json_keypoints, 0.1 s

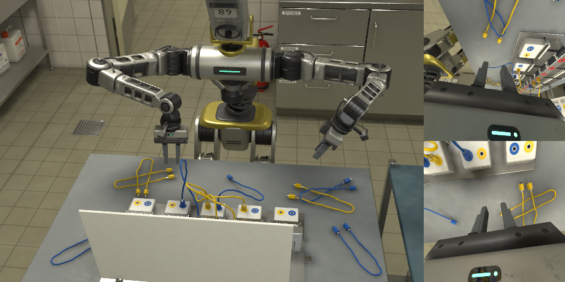R 386 -170 142, 15 -1 -99, 12 -99 3, 28. L 379 319 204, -9 -47 -88, 98 -18 0, 28. Base. Camera 1820 221 1240, -81 -14 -57, -15 99 -4
{"right": {"points": [367.9, -168.2, 260.5, 383.3, -145.7, 141.2, 389.0, -193.8, 142.7]}, "left": {"points": [389.2, 374.5, 309.9, 402.4, 314.2, 204.2, 355.3, 323.0, 204.2]}, "base": [0.0, 0.0, 0.000]}

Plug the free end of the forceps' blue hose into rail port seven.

{"right": {"points": [360.9, -114.0, 245.8, 361.8, -94.6, 124.9, 373.2, -141.7, 127.2]}, "left": {"points": [389.7, 375.0, 309.4, 402.8, 314.6, 203.8, 355.7, 323.4, 203.8]}, "base": [0.1, 0.0, 0.000]}
